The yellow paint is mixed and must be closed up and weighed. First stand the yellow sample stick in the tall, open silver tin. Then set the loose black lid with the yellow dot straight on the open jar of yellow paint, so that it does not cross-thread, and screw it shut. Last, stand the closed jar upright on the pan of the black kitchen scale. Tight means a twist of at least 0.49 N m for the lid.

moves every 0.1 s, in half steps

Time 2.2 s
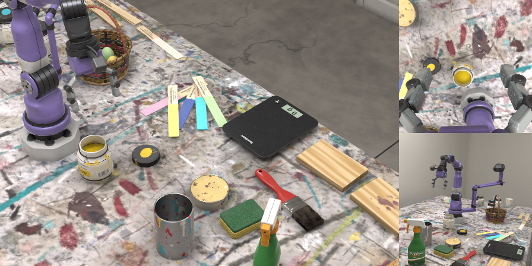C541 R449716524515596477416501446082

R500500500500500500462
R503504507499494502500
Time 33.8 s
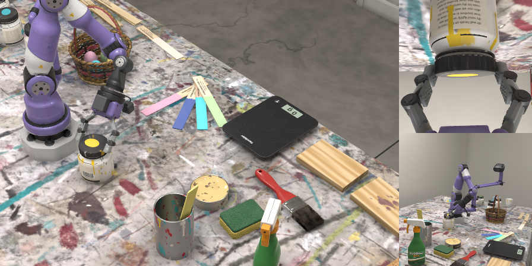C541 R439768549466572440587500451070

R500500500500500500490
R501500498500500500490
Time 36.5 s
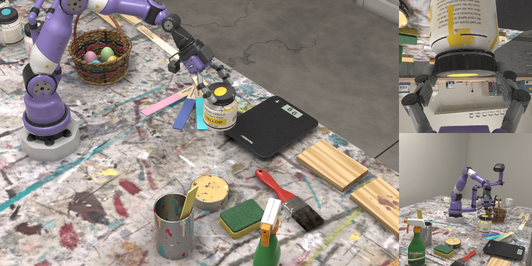C541 R519749578561572467547500588069

R593504537501444498500
R591510536501446498500
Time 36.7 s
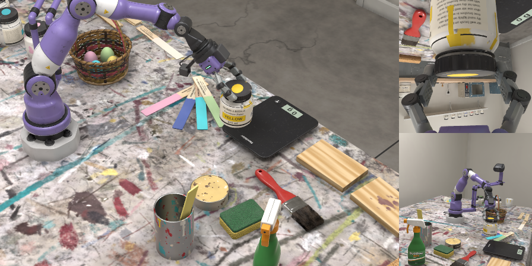C541 R529750582566572481528501596069

R589516535501448498500
R583522534501450498500
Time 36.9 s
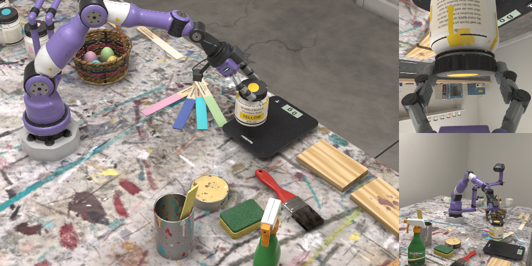C541 R539752586569573494509501600069

R564532526501460498500
R544540517501472498500
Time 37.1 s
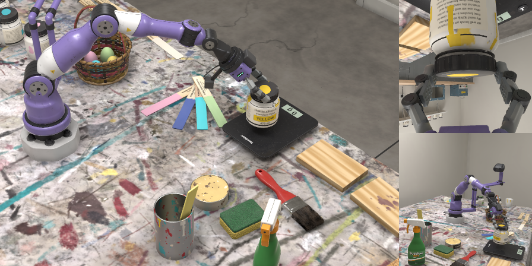C541 R546757589569573503495501600069

R523540508501486498500
R508534503
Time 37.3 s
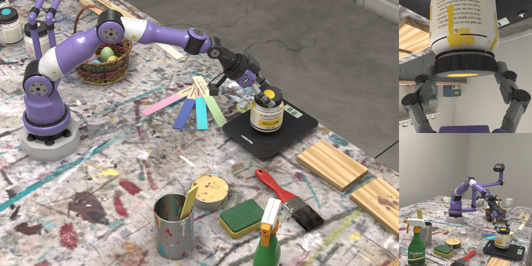C541 R547760589569572506491501600069

R500522500
R500512500
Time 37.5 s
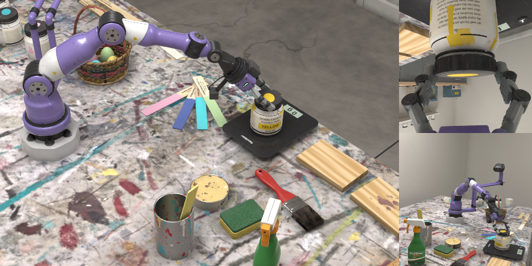C541 R548763590569572506491500600069

R500504500
hold
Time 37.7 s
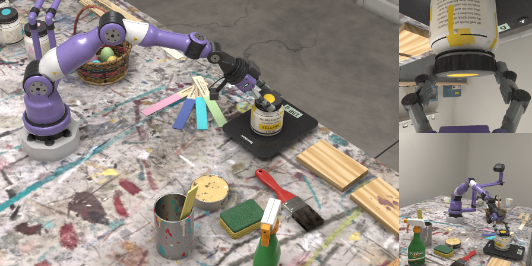C541 R548763590569572506491500600069

hold
R500502500500498500513
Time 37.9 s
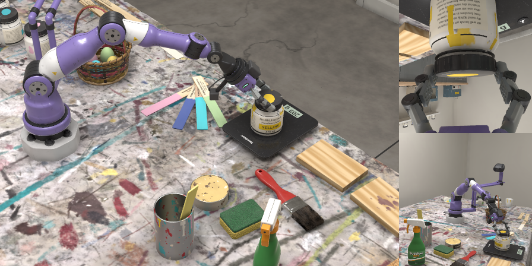C541 R548763590569572506491500600069

hold
hold
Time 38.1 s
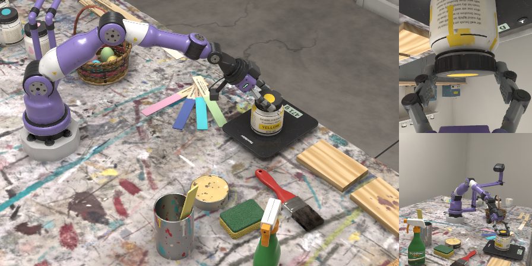C541 R548764590569572507490500600069

hold
hold
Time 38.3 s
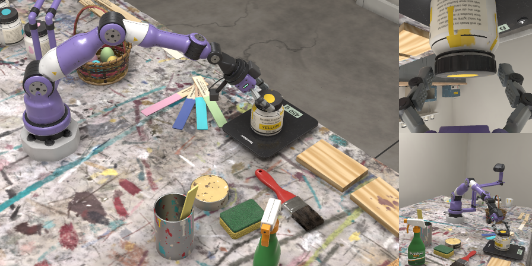C541 R548764590569572507490500600082

hold
R500498500
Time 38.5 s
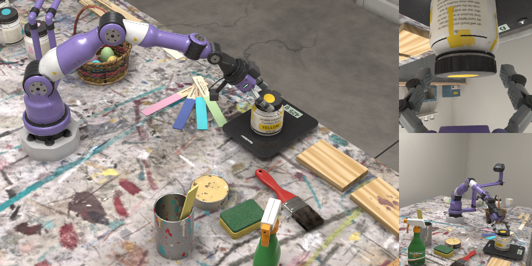C541 R548764590569572507490500600082

R497490501
R493478500
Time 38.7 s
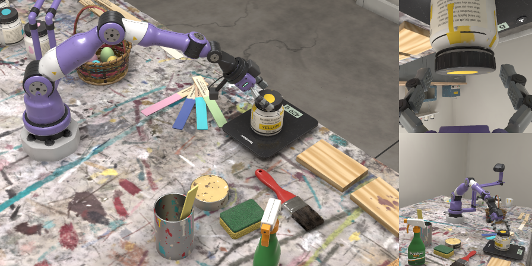C541 R547763590569572507490500600082

R487462498
R485446497
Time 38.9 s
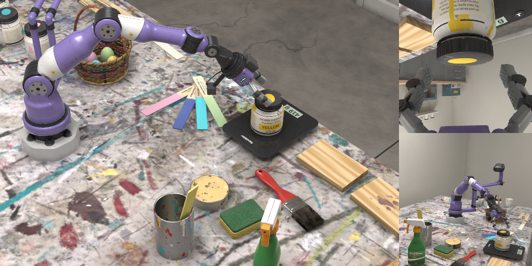C541 R546757589569572507490500600082

R481434497
R477432499
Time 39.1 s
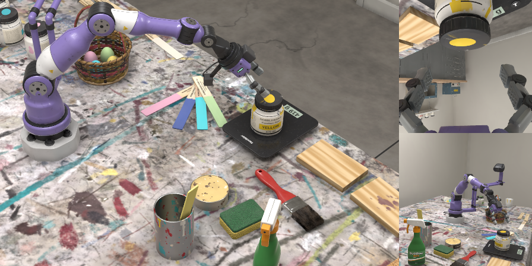C541 R543749589569572507490500600082

R479446498
R487464498
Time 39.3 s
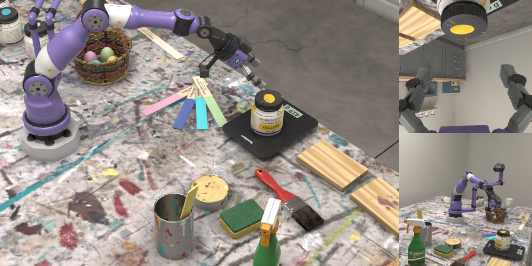C541 R541744589569572507490500600082

R496482499
R500496500
